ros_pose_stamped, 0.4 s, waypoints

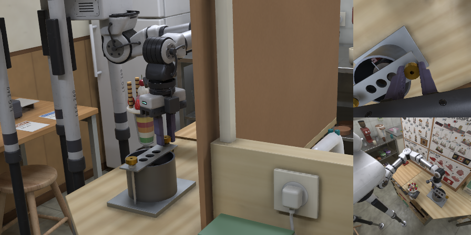R 548 -368 125, 0 1 -100, 46 89 1, 24. Base. Camera 1065 -1463 551, -39 87 -29, 92 39 -6
pose: {position: {x: 0.5478, y: -0.3676, z: 0.1253}, orientation: {x: -0.235, y: -0.972, z: -0.003, w: 0.001}}
gripper: {position: 0.0240}
base: {forward: 0.0000, left: 0.0000, turn_left: 0.000}

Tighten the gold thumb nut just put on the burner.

pose: {position: {x: 0.5475, y: -0.3669, z: 0.1252}, orientation: {x: -0.646, y: -0.763, z: -0.001, w: 0.003}}
gripper: {position: 0.0000}
base: {forward: -0.0002, left: -0.0001, turn_left: 0.000}
